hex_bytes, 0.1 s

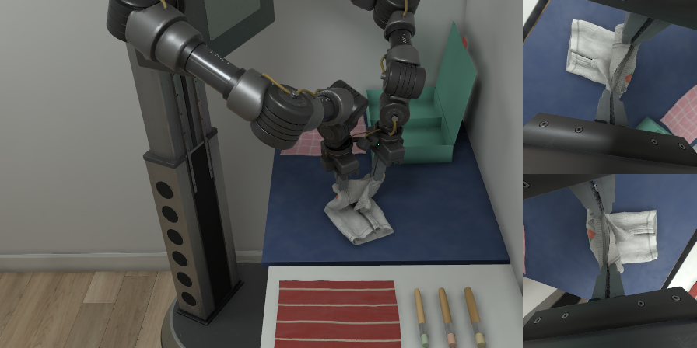R 118 971 1310, 5 98 19, 40 15 -90, 3. L 211 971 1340, -17 98 9, -38 -15 91, 3. Base. Camera 1093, -5 57 82, 100 9 0

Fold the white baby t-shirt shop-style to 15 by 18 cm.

7F588185980D803803FFF7EF78385A7E28027FDFF4800800800
